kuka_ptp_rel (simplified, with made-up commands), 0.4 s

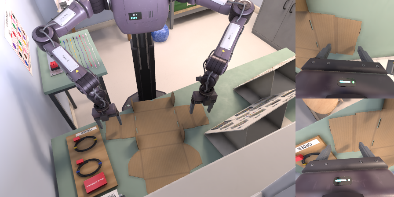R joints 77 49 -100 89 -59 -8 127, 524 -234 897, 14 11 -98, -1 99 11, 90. L joints 78 50 -102 90 -58 -7 130, 518 235 897, 14 -12 -98, -1 99 -12, 87. Torso joints 825. Base. Camera 1094 -67 1764, -63 4 -78, 13 99 -6

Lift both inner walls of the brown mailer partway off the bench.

R: PTP_REL {A1 -2.45, A2 -1.40, A3 -1.41, A4 -1.36, A5 3.19, A6 -1.35, A7 -0.39}
L: PTP_REL {A1 -2.73, A2 -1.63, A3 -1.08, A4 -1.32, A5 2.78, A6 -2.05, A7 -0.17}
L: GRIP(90.3)
